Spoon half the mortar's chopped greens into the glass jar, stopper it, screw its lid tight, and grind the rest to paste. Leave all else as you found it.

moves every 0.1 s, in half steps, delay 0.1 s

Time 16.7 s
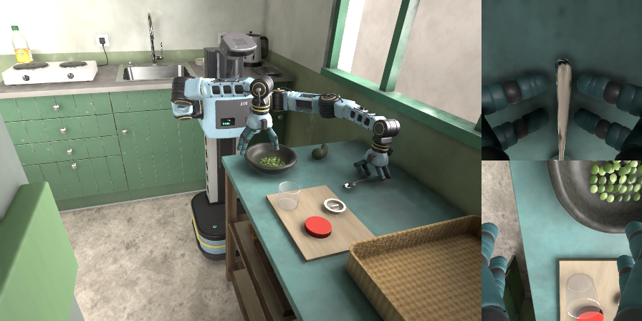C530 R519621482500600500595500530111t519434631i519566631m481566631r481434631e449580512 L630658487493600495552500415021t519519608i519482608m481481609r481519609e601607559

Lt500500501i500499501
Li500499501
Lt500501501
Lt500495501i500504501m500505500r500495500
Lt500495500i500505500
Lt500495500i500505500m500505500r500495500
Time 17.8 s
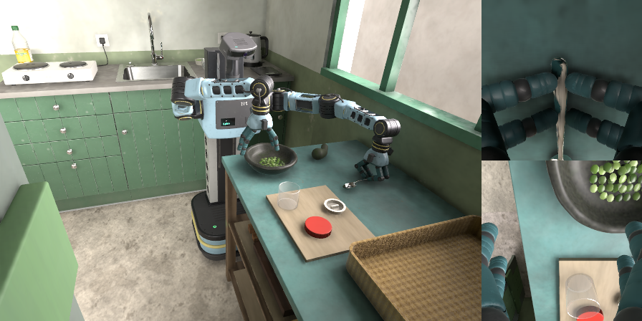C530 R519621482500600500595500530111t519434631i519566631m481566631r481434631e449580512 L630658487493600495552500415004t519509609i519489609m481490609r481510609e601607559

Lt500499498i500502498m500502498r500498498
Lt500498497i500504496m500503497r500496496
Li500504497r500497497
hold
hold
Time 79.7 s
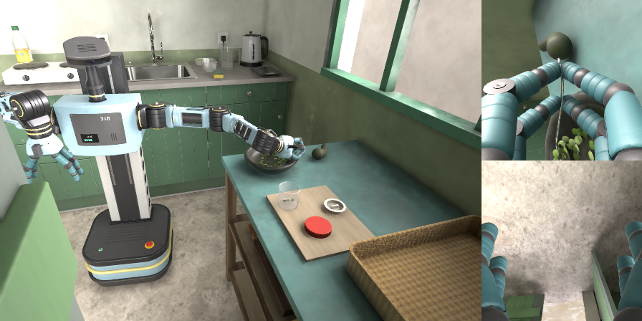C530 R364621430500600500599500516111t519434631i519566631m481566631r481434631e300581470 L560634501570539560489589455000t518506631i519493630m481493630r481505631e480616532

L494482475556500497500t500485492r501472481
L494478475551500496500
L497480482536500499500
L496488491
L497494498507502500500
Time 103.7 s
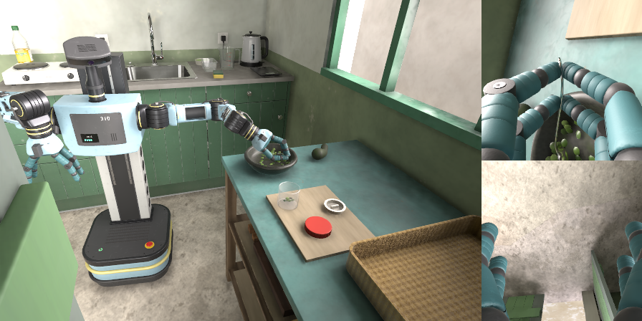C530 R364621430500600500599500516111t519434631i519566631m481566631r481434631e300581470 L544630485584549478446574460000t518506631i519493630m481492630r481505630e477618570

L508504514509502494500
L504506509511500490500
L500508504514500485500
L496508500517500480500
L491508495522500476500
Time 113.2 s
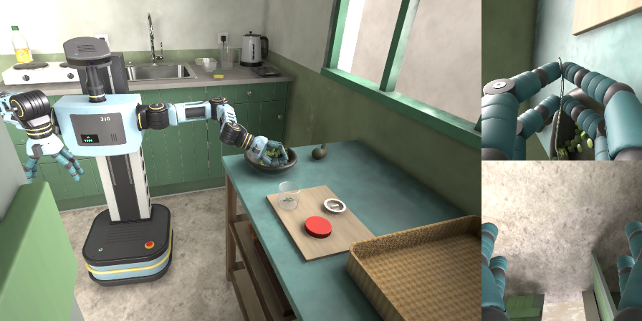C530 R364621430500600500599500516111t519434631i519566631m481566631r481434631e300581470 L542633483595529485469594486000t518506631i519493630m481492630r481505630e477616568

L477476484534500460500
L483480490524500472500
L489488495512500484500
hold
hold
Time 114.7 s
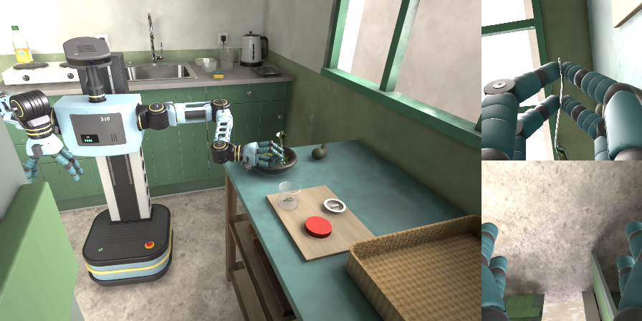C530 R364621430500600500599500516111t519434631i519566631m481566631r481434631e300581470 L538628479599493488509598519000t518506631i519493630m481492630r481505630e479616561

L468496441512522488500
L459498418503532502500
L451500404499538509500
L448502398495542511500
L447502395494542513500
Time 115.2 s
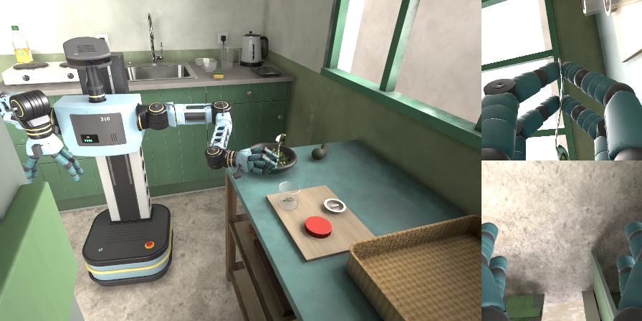C530 R364621430500600500599500516111t519434631i519566631m481566631r481434631e300581470 L530628462594492466515597520000t518506631i519493630m481492630r481505630e480618556

L448504393496542514500
L450504394496542514500
L449502396496544514500
L449502396496544514500
L449500396496544514500e501504456
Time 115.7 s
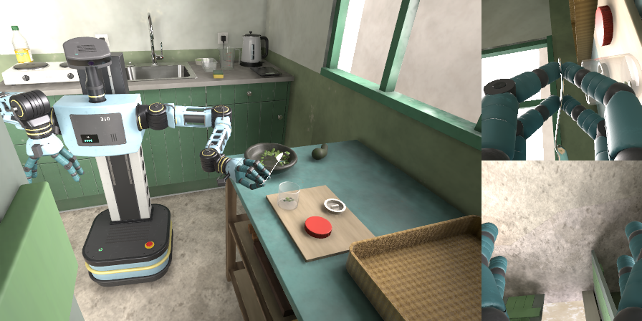C530 R364621430500600500599500516111t519434631i519566631m481566631r481434631e300581470 L519629438580500440511599513000t518506631i519493630m481492630r481505630e481620547

L451498400496542514500e501502456
L458492411492540516500e500498462
L475480442483528525500
L492464471475516534500
L507452497468506541500
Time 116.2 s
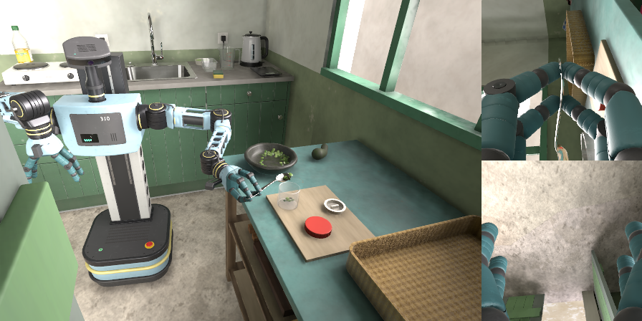C530 R364621430500600500599500516111t519434631i519566631m481566631r481434631e300581470 L512627421563504422497600503000t518506631i519493630m481492630r481505630e481620540

L513444510464502544500
L515442514464502544500
L516442517464502544500
L516442517464500544500
L517442518464500544500
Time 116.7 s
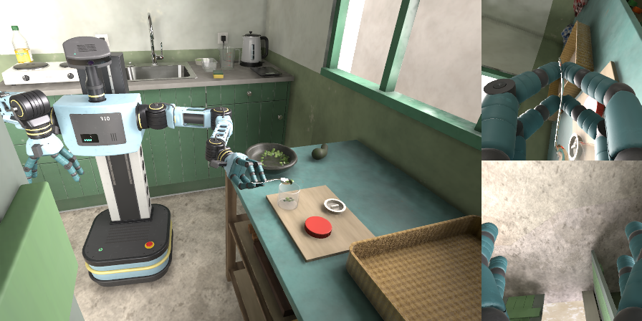C530 R364621430500600500599500516111t519434631i519566631m481566631r481434631e300581470 L515616423561503421465591477000t518506631i519493630m481492630r481505630e481618544

L519444519464500544500
L526448523466500545500
L535454531466500545500
L541460537464500544500
L546462540464500544500i501526484m501527482r501474484
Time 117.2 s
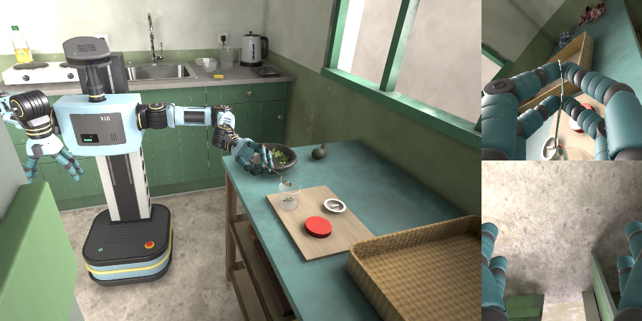C530 R364621430500600500599500516111t519434631i519566631m481566631r481434631e300581470 L522606428560503420438566456000t518506631i519493630m481492630r481505630e481617548

L548464541464500544500
L549466542464500544500
L552472546463500545500
L558478550461500549500
L563486555459500552500
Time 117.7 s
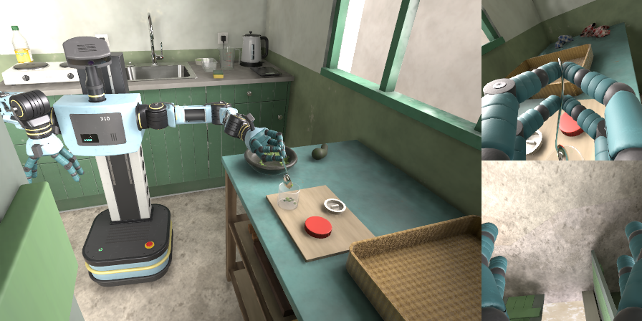C530 R364621430500600500599500516111t519434631i519566631m481566631r481434631e300581470 L533600437559501419422527443000t518506631i519493630m481493630r481505631e481616554

L566490557458498554500
L561492554461498549500
L539494536474500531500
L519496519488500516500
hold
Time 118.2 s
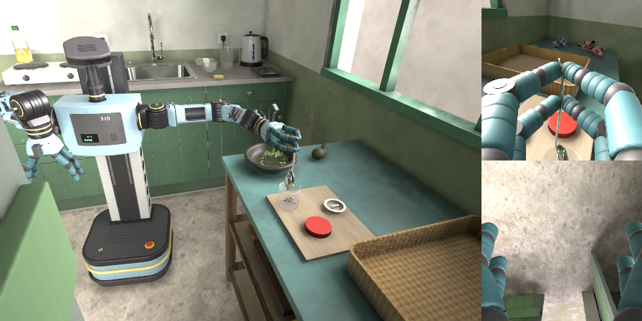C530 R364621430500600500599500516111t519434631i519566631m481566631r481434631e300581470 L544599446559499419420489441000t518506631i519493630m481493630r481505631e480616559

hold
hold
hold
hold
L472468485514500481500
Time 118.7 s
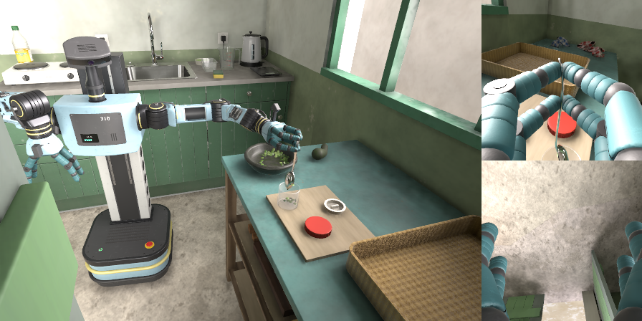C530 R364621430500600500599500516111t519434631i519566631m481566631r481434631e300581470 L544599446559500420420488441000t518506631i519493630m481493630r481505631e480615559

L453444473529500464500
L455454489543492465500
L474482519550484479500
L495514551553474495500
L506532570553470502500
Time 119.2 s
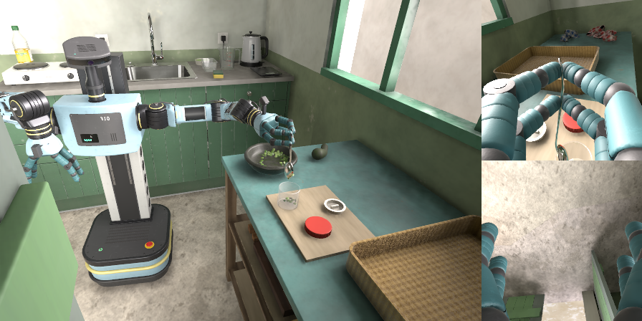C530 R364621430500600500599500516111t519434631i519566631m481566631r481434631e300581470 L538593447566512426425520437000t518506631i519493630m481493630r481505631e480615556

L513544578553466505500
L515546579555464506500
L516548578555464506500
L517548579555464506500
L517550579555462506500
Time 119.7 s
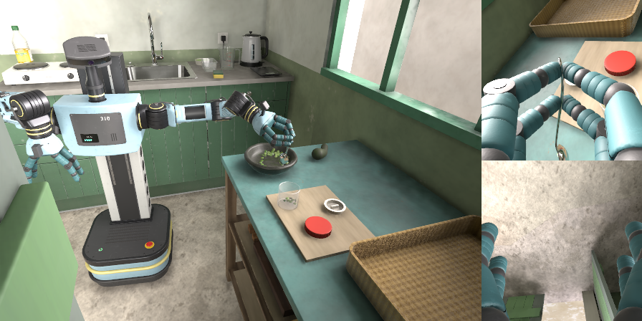C530 R364621430500600500599500516111t519434631i519566631m481566631r481434631e300581470 L542604464580539455440545433000t518506631i519493630m481493630r481505631e480614556

L517550579555462506500
L517550576555462506500i501526484m501527483r501474483
L515554570553464505500
L510570553544472506500
L502584532530480504500
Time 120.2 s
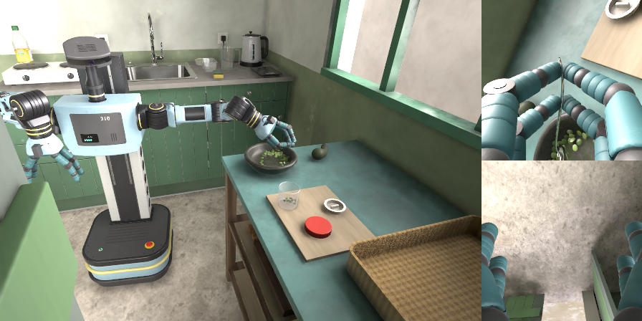C530 R364621430500600500599500516111t519434631i519566631m481566631r481434631e300581470 L546617479585552493454567442000t518506631i519493630m481493630r481505631e481615553

L498582515515488502500
L498568508507494500500
L503546511
L510528522503498499500
L516516531504500498500
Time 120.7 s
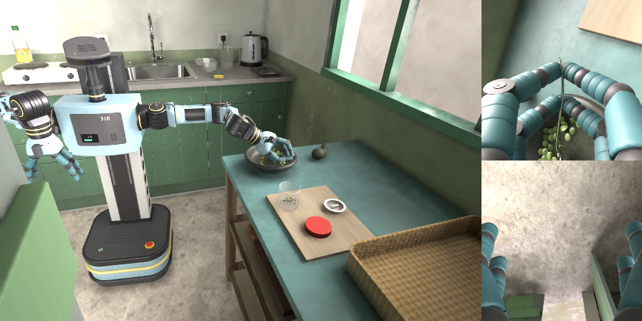C530 R364621430500600500599500516111t519434631i519566631m481566631r481434631e300581470 L547630483585553502457571445000t518506631i519493630m481493630r481505631e481615555

L519508538506500499500e498502522
L518504535507500497500e499502521
L514504530507500497500e498502515
L511504523508500495500e500502512
L507506519508500495500
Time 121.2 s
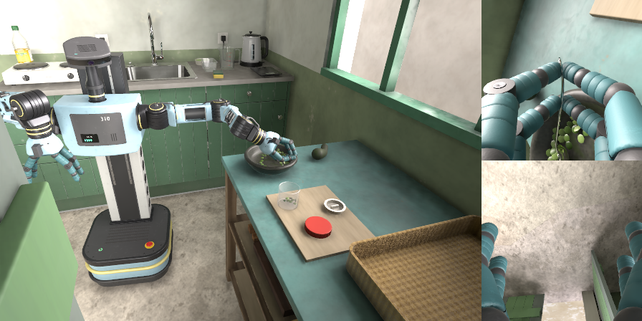C530 R364621430500600500599500516111t519434631i519566631m481566631r481434631e300581470 L551632489586551504459575448000t518506631i519493630m481493630r481505631e480615559

L503506511515500491500
L498506503523500486500
L494506494530500481500
L490502489534500479500
L487496483539500475500
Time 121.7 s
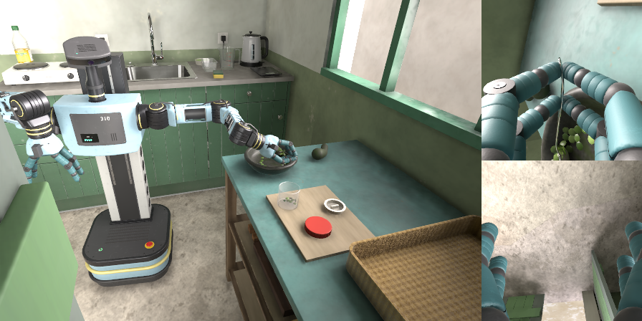C530 R364621430500600500599500516111t519434631i519566631m481566631r481434631e300581470 L551634490591540512467586462000t518506631i519493630m481493630r481505631e480616557

L485488479542500474500i501525484m501526483r501473482
L483480478546500472500
L483476478545500473500
L488482485531498479500
L493488493
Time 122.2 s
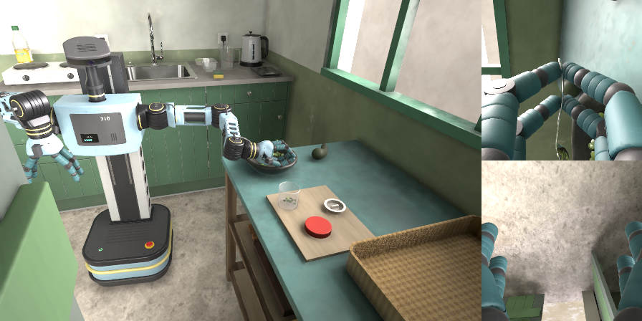C530 R364621430500600500599500516111t519434631i519566631m481566631r481434631e300581470 L548630485596517521484598491000t518506631i519493630m481493630r481505631e481618549

L496494500
hold
hold
hold
hold
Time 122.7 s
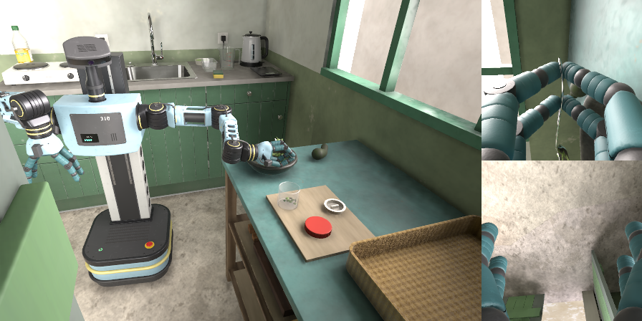C530 R364621430500600500599500516111t519434631i519566631m481566631r481434631e300581470 L548630485596515522486599493000t518506631i519493630m481493630r481505631e481619548

hold
hold
hold
L497494498517502492500
L494492494532502482500
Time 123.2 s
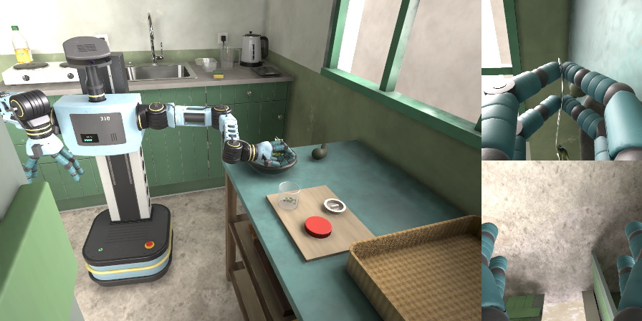C530 R364621430500600500599500516111t519434631i519566631m481566631r481434631e300581470 L548629485597513522487599495000t518506631i519493630m481493630r481505631e481619548

L491490492543500475500
L490490489545500473500
L485490482541506476500
L480490471533514480500
L465494450520526491500
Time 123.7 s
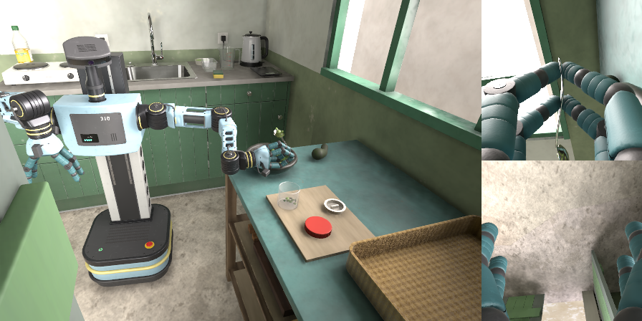C530 R364621430500600500599500516111t519434631i519566631m481566631r481434631e300581470 L546627480598489517506596526000t518506631i519493630m481493630r481505631e481620546

L451498430507538500500
L444502416499546506500
L442502411496550510500
L441502409495550511500
L441502409495550511500
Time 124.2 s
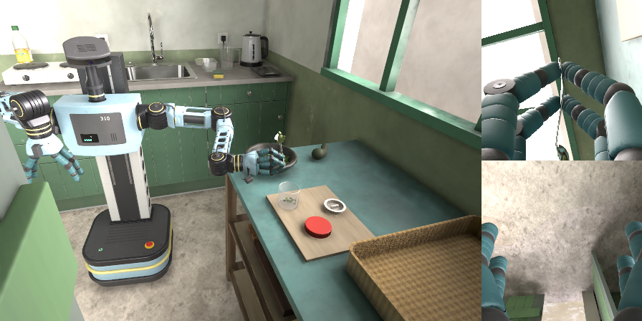C530 R364621430500600500599500516111t519434631i519566631m481566631r481434631e300581470 L536628463599493488510597524000t518506631i519493630m481493630r481505631e481620546

L440502407493552512500
L442502408493552512500
L442502408493552512500
L442500408494552510500
L442500408495552511500
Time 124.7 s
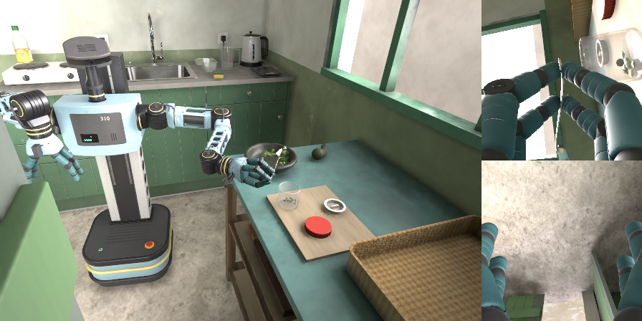C530 R364621430500600500599500516111t519434631i519566631m481566631r481434631e300581470 L523629442588500453509598516000t518506631i519493630m481493630r481505631e481621544

L442502408495552511500
L442500411495552511500
L448496416492550514500
L462484439483540520500
L480470464476526528500
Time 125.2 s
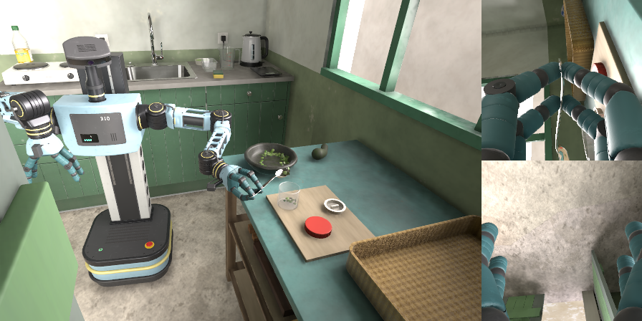C530 R364621430500600500599500516111t519434631i519566631m481566631r481434631e300581470 L512629423566504425504600508000t518506631i519493630m481493630r481505631e481622541

L497456489471514536500
L510446504467506543500
L516442512466502545500
L517440515463500545500
L517442518464500544500
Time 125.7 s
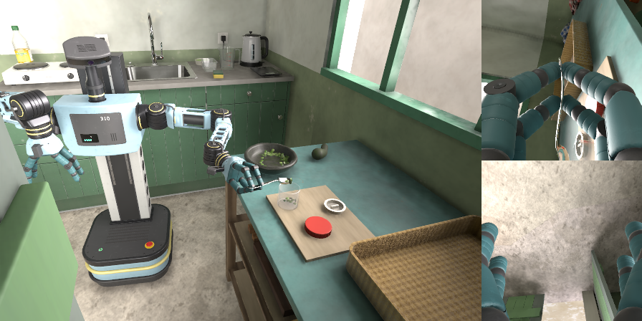C530 R364621430500600500599500516111t519434631i519566631m481566631r481434631e300581470 L513619422561504421474595485000t518506631i519493630m481493630r481505631e481620543

L517442518464500544500
L519442519464500544500
L522444521464500546500
L532452529464500546500
L540458534464500544500
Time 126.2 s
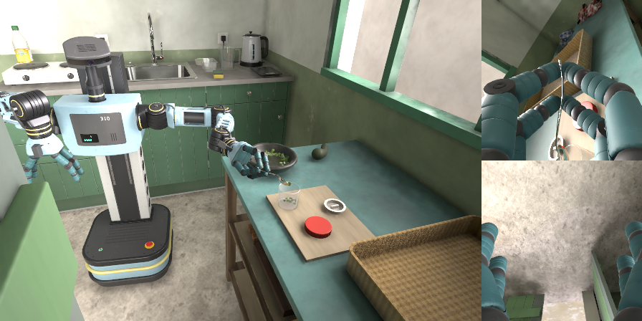C530 R364621430500600500599500516111t519434631i519566631m481566631r481434631e300581470 L518608426559503420444574462000t518506631i519493630m481493630r481505631e481618546

L546462540464500544500
L548462541464500544500i501525485m501526484r501473482
L549464542464500546500
L553470544463500548500
L557478549461500549500
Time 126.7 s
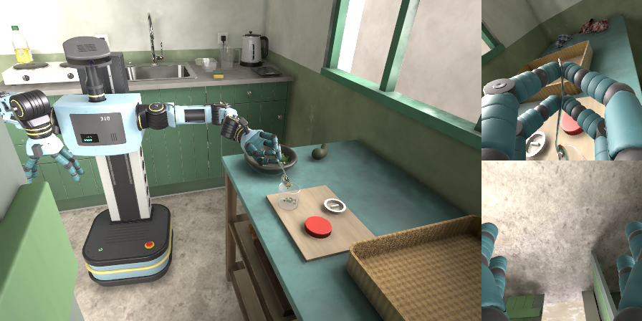C530 R364621430500600500599500516111t519434631i519566631m481566631r481434631e300581470 L531600436558502419423534445000t518506631i519493630m481493630r481505631e481616553

L564484553459500552500e498498529
L569490556458498554500e498500527
L565492554459498552500e498502522
L544494539471498536500
L521496523
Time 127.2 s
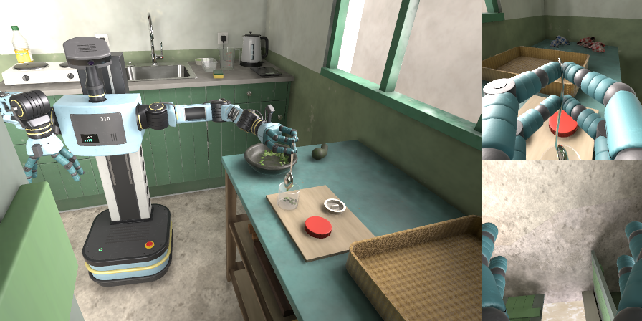C530 R364621430500600500599500516111t519434631i519566631m481566631r481434631e300581470 L543599445559500419419492441000t518506631i519493630m481493630r481505631e480615558

L505496508496500507500
L498496503499500502500
hold
hold
L499498502i501525485m501526484r501472481
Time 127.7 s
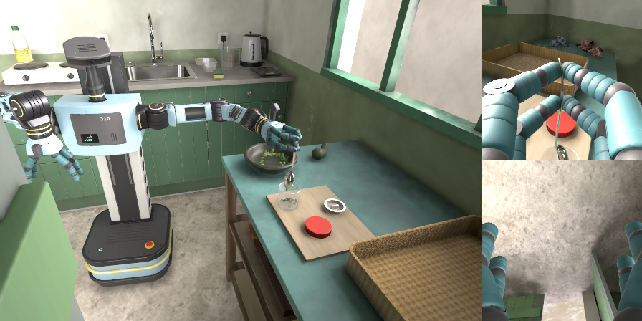C530 R364621430500600500599500516111t519434631i519566631m481566631r481434631e300581470 L544598446559500419420488442000t518506631i519493630m481493630r481505631e480615559

L486482492506500490500
L465454476522500471500
L459448487536498468500
L474470524548496480500
L495504565552494499500
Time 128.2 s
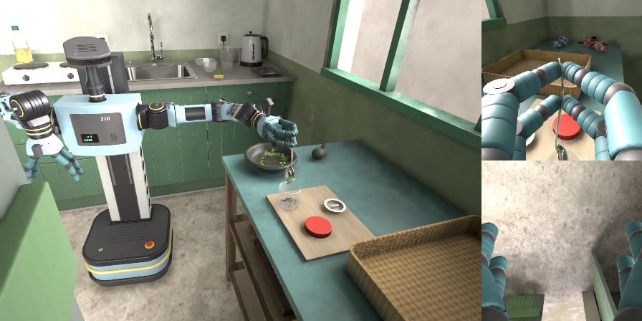C530 R364621430500600500599500516111t519434631i519566631m481566631r481434631e300581470 L539592445560506420420510440000t518506631i519493630m481493630r481505630e480615556

L512530594557492514500
L522544610560492521500
L524550613561490523500
L526550615561490523500
L528552616561488523500
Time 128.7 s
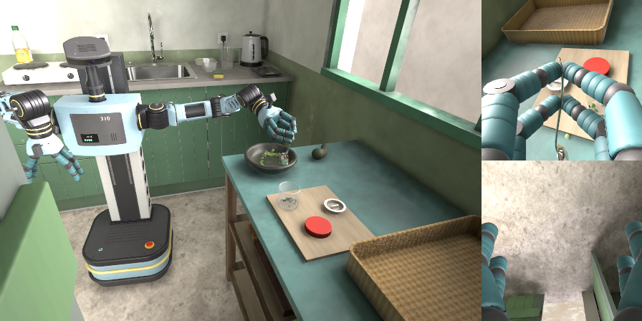C530 R364621430500600500599500516111t519434631i519566631m481566631r481434631e300581470 L544602467562545435422526443000t518506631i519493630m481493630r481505630e479613563

L530556612555488525500
L531564606546490528500e503504495
L531570587531492531500
L527572559511496528500
L520564533499496521500
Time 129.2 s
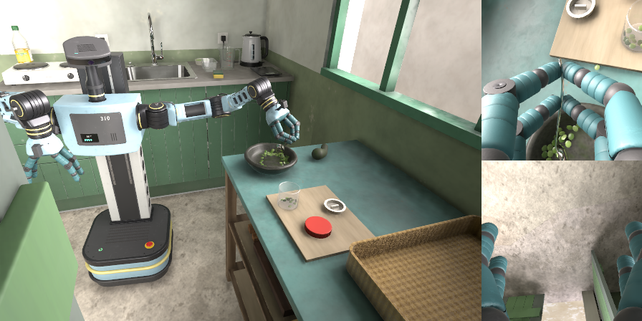C530 R364621430500600500599500516111t519434631i519566631m481566631r481434631e300581470 L550617487553572455419526447000t518506631i519493630m481493630r481505630e479613564

L507548516495498511500
L495528504
L487512494
L483502490
L482500487
